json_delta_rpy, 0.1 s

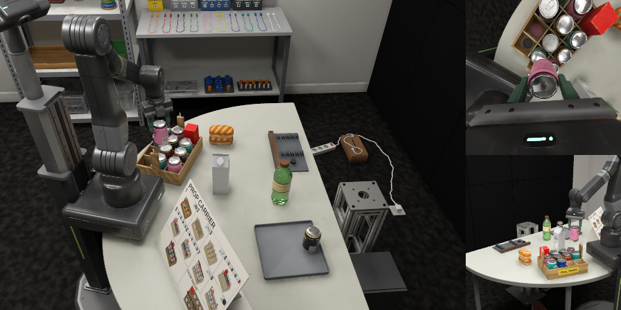R 114 263 269, 0 0 -100, 77 64 0, 57. Base. Camera 649 -879 1184, -15 74 -65, 98 22 2

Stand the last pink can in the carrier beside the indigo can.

{"arm": {"position": {"x": -19.7, "y": 15.7, "z": -8.0}, "rotation": {"roll": -0.1, "pitch": 0.0, "yaw": 0.3}, "grip": 0.43}}
